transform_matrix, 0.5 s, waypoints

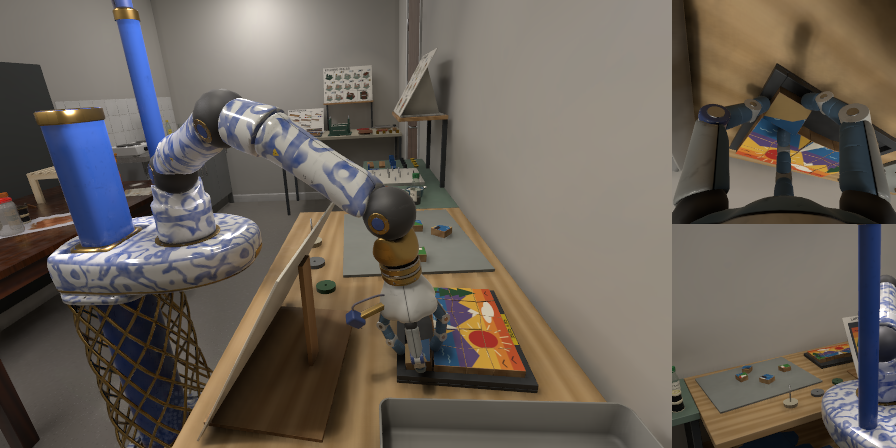R 603 -338 37, 18 4 -98, 4 100 5, 43, tips 0 -27 146, 28 15 147, -27 15 146. Base. Camera 531 -817 448, -10 93 -35, 99 8 -6
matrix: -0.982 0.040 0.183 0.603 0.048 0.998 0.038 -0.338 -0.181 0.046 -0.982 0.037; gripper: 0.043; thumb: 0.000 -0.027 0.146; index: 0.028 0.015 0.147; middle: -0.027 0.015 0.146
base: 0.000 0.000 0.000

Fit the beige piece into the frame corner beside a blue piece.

matrix: -0.982 0.041 0.183 0.603 0.049 0.998 0.039 -0.338 -0.181 0.047 -0.982 0.038; gripper: 0.056; thumb: 0.000 -0.035 0.146; index: 0.032 0.018 0.147; middle: -0.031 0.018 0.146
